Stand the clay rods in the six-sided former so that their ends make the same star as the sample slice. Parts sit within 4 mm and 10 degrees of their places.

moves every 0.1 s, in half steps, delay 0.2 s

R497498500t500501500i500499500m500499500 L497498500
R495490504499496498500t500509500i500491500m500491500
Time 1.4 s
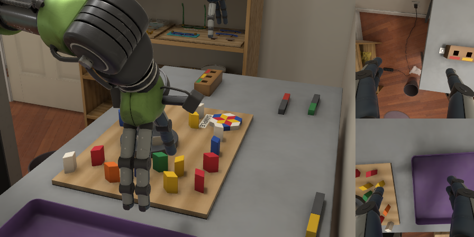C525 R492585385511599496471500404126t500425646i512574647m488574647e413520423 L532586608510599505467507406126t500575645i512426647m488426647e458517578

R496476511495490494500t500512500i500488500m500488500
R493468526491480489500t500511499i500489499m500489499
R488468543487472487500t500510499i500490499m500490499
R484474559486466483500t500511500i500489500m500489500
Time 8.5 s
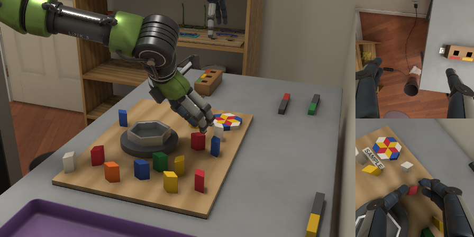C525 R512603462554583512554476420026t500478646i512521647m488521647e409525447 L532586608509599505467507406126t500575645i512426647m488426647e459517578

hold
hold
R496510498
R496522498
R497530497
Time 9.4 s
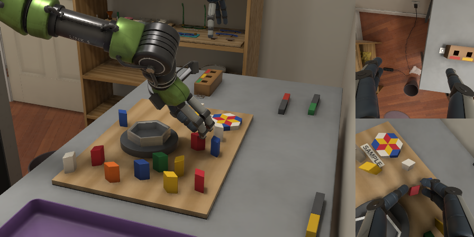C525 R512607462554583513555476420026t500478646i512521647m488521647e411525447 L532586608509599505467507406126t500575645i512426647m488426647e459517578

Rt500505500i500496500m500496500
Ri500495500m500495500
Rt500505500i500495500m500495500
Rt500504500i500495500m500495500
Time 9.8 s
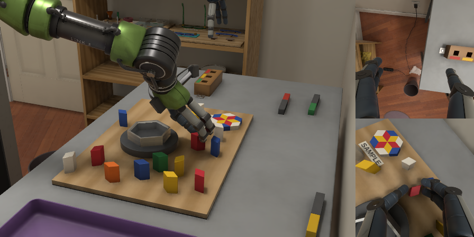C525 R512609462554583513556476421026t500478646i512521647m488521647e412524447 L532586608509599505467507406126t500575645i512426647m488426647e459517578

Rt500503499i500498499m500498499
Rt500502500i500497500m500497500
Rt500503499i500498499m500497499
hold
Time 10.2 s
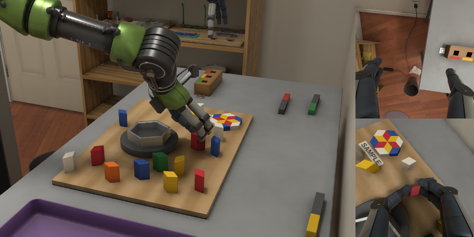C525 R512609462554583513556476421014t500484646i512515647m488515647e412524447 L532586608509599504467507406126t500575645i512426647m488426647e459517578

R497494500t500503499
R496478498i500499500m500497499
R493456501500502500500
R475432504499504498500
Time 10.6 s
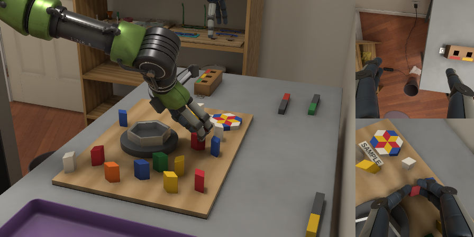C525 R512608462554583513556476421012t500485645i512513646m488515647e412524447 L532586608509599505467507406126t500575645i512426647m488426647e459517578

R451418509497506500500
R420422515497508500500
R395436520497510500500
R379458522497512500500
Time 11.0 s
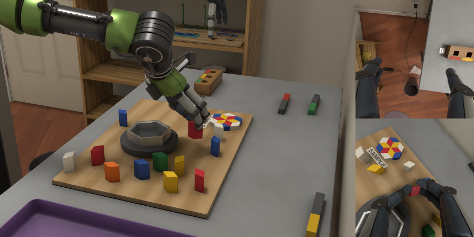C525 R509600463554583512554476420011t500486645i512512646m488515647e404527448 L532586608509599505467507406126t500575645i512426647m488426647e459517578

R375478523499512498500
R387496522500512500500
R407508518
R439510510500506500500
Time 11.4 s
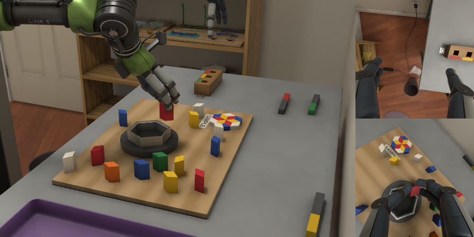C525 R492592466555583507550474417011t500486645i512512646m488515647e384530449 L532586608509599504467507406126t500575645i512426647m488426647e459517578

hold
hold
hold
hold
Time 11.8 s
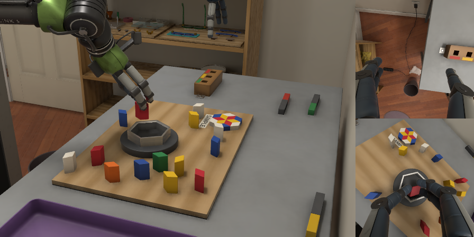C525 R480593469555583505546474415011t500486645i512512646m488515647e372530449 L532586608509599504467507406126t500575645i512426647m488426647e459517578

hold
R496502501500496500500
R497506503497494500500
R497516503
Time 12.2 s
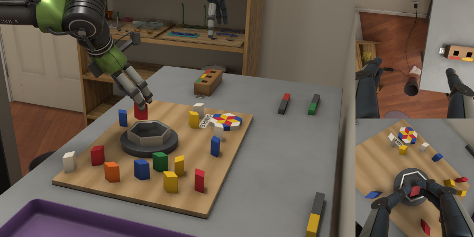C525 R480593469555583504546474415011t500486645i512512646m488515647e372530449 L532586608509599505467507406126t500575645i512426647m488426647e459517578

R498524501
R497532500
R499534498
R496536498
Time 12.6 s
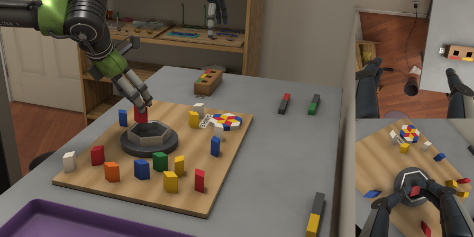C525 R480596469555583505548473417011t500486645i512512646m488515647e372530449 L532586608509599505467507406126t500575645i512426647m488426647e459517578

R496534498
R496530498
R497522500
R499514498
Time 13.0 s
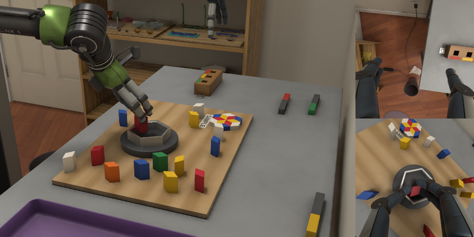C525 R480602469555583505548473417011t500486645i512512646m488515647e373530449 L532586608509599505467507406126t500575645i512426647m488426647e459517578

hold
hold
hold
Rt500501500
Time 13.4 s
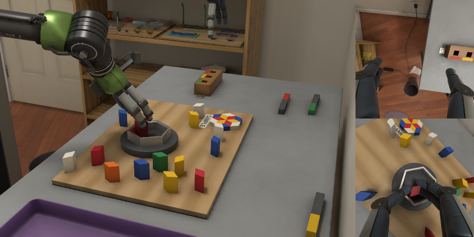C525 R480604469555583505548473417011t500486645i512512646m488515647e374530449 L532586608509599505467507406126t500575645i512426647m488426647e459517578

Rm500499500
Rt500499500i500501500m500501500
Rt500498500i500503500m500502500
Rt500496500i500504500m500503500
Rm500503500
Ri500503500m500501500
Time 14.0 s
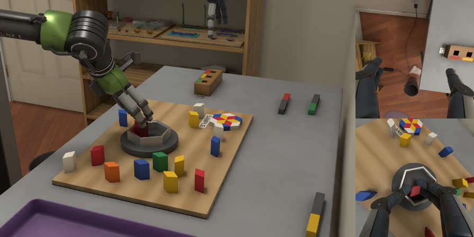C525 R480604469555583505548473417013t500484646i512513646m488517647e374530449 L532586608509599505467507406126t500575645i512426647m488426647e459517578

hold
R497496500i500502501
R497480500
R497464497500502500500t500497500i500504501m500502500
R507460487502512499500i500503500
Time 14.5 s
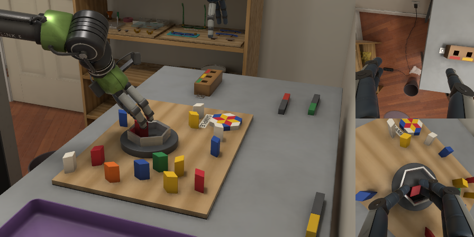C525 R480604469555583505548473417020t500481646i512517646m488519647e374530449 L532586608509599505467507406126t500575645i512426647m488426647e459517578

R517468471502524499500
R532482451502534499500
R546490435502542499500
R556496422503544497500
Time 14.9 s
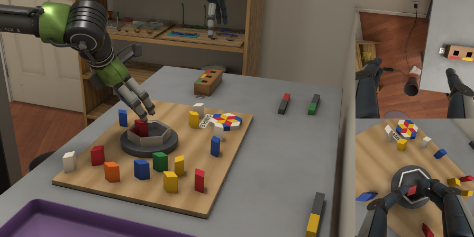C525 R481599467555583502544473414025t500479646i512520647m488520647e373530449 L532586608509599504467507406126t500575645i512426647m488426647e459517578

R559500414503546497500
R563502409502546499500
R565504405500546497500
R568504402500546497500
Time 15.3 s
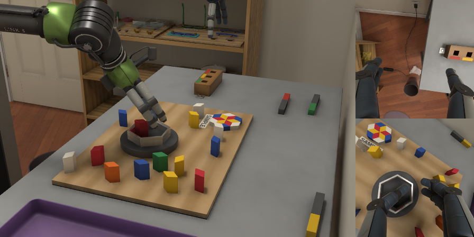C525 R489598456555583491523474406025t500478646i512521647m488520647e378530450 L532586608509599504467507406126t500575645i512426647m488426647e459517578

R568508402500544497500
R568510402500544497500
R566514403500544497500
R558518415500540497500
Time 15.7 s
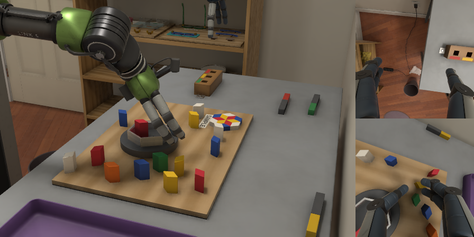C525 R500599440552583478498475403025t500478646i512521647m488520647e387530448 L532586608509599505467507406126t500575645i512426647m488426647e459517578

R546518430500534497500
R528514455
R511506476500512500500
R502502490
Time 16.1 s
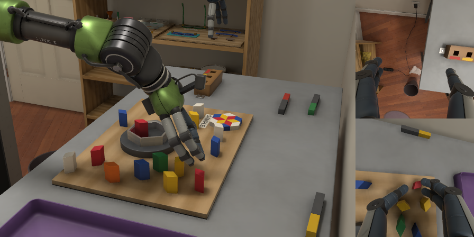C525 R510602426547582467476476406025t500478646i512521647m488520647e398528445 L532586608509599505467507406126t500575645i512426647m488426647e459517578

hold
hold
hold
hold
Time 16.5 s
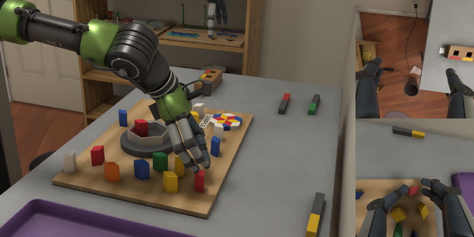C525 R512603423545582465471476407025t500478646i512521647m488520647e401528445 L532586608509599505467507406126t500575645i512426647m488426647e459517578

hold
R497510500
R497522500
R497530500
R497528500
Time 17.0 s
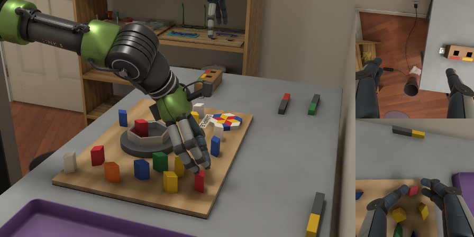C525 R512604423545582464471476407025t500478646i512521647m488520647e401527445 L532586608509599505467507406126t500575645i512426647m488426647e459517578

R497520500
hold
hold
Rt500505500i500496500m500494500
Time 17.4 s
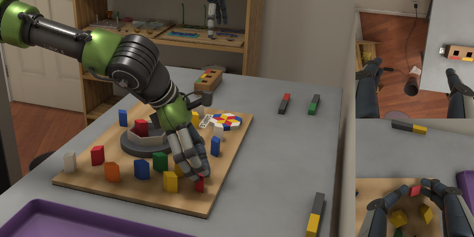C525 R512608423545582464471475407025t500478646i512521647m488520647e403527444 L532586608509599505467507406126t500575645i512426647m488426647e459517578

Ri500495500
Rt500505500i500495500m500494500
Rt500502500i500498500m500498499
Rt500503499i500498499m500496499
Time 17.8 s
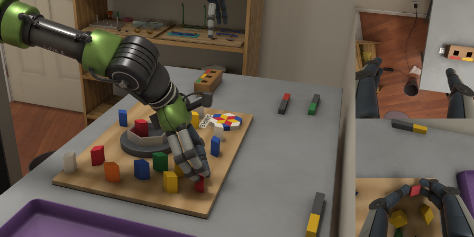C525 R512609423545582464471476407019t500482646i512518647m488517647e403527444 L532586608509599505467507406126t500575645i512426647m488426647e459517578

Rt500503499
R497496500t500503499
R497478500i500499500
R494456505499502498500
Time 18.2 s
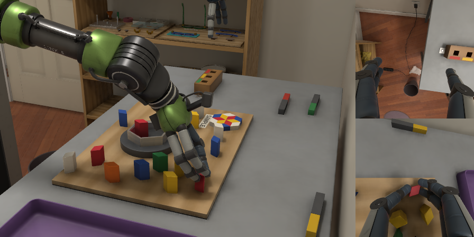C525 R512609423545582464471476407013t500484645i512515646m488514647e403527444 L532586608509599505467507406126t500575645i512426647m488426647e459517578

R480432523499508498500
R465420549500512500500
R446426577498516501500
R434440594498520501500
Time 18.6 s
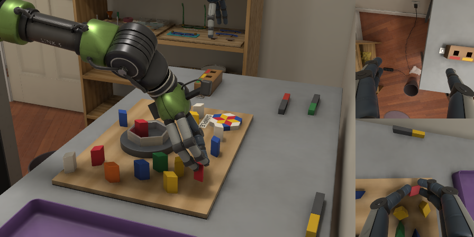C525 R511602425544582463469475408013t500484645i512514646m488514647e400528445 L532586608509599505467507406126t500575645i512426647m488426647e459517578

R426458606498520501500
R424472610500520500500
R421486612500520500500
R422496611500520500500
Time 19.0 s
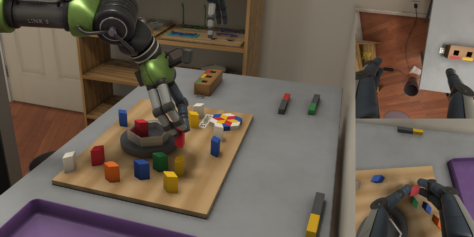C525 R501593440539582458460474412013t500484645i512514646m488514647e387530449 L532586608509599504467507406126t500575645i512426647m488426647e459517578

R430506598501518502500
R443512579501514502500
R463510550
R480506526
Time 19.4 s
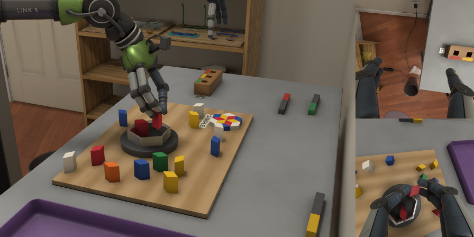C525 R489592457534582454451474417013t500484645i512514646m488514647e378530449 L532586608509599505467507406126t500575645i512426647m488426647e459517578

hold
hold
hold
hold
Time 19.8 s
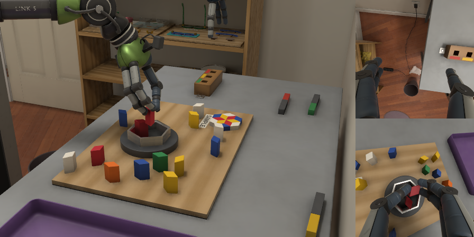C525 R486593462533582453449474418013t500484645i512514646m488514647e377530449 L532586608509599505467507406126t500575645i512426647m488426647e459517578

R497502500502502499500
R497506500
R496516501500502497500
R494524499
R496532498
R496534498
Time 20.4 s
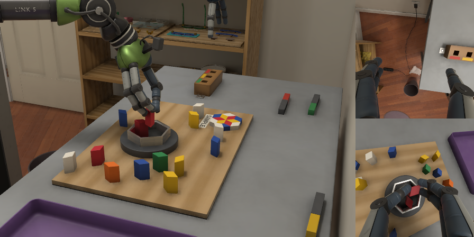C525 R486594462533582454449474418013t500484645i512514646m488514647e377530449 L532586608509599504467507406126t500575645i512426647m488426647e459517578

R497536500
R497534500
R497530500
R497522500
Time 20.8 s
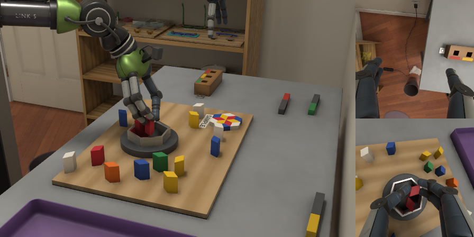C525 R486600462533582453448474418013t500484645i512514646m488514647e377530449 L532586608509599505467507406126t500575645i512426647m488426647e459517578

R497514500
hold
hold
hold
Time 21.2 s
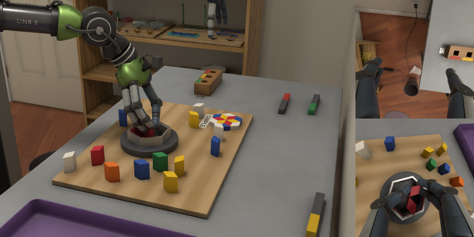C525 R486604462533582453448474418013t500484645i512514646m488514647e378530449 L532586608509599505467507406126t500575645i512426647m488426647e459517578

Rt500501500
Rm500499500
Rt500499500i500501500m500501500
Rt500498500i500503500m500502500
Rt500497500i500502500m500503500
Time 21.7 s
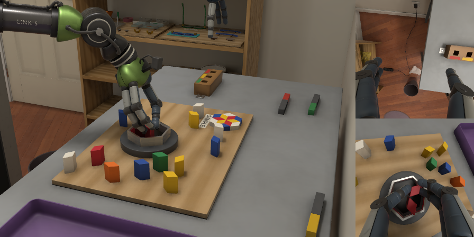C525 R486604462533582453448475418013t500485645i512514646m488515647e378530449 L532586608509599505467507406126t500575645i512426647m488426647e459517578

hold
Ri500501500m500502500
Rt500499500m500501499
R499496498i500502500
R499480498
R501466492500502500500t500497500i500504501m500503500
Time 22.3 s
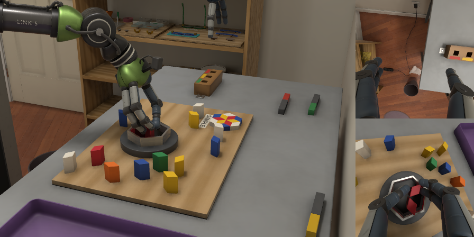C525 R486604462533582453448475418019t500481645i512517646m488518647e378530449 L532586608509599505467507406126t500575645i512426647m488426647e459517578

R510464464503510500500
R519472431503516500500
R528484403503520500500
R535492390503522500500
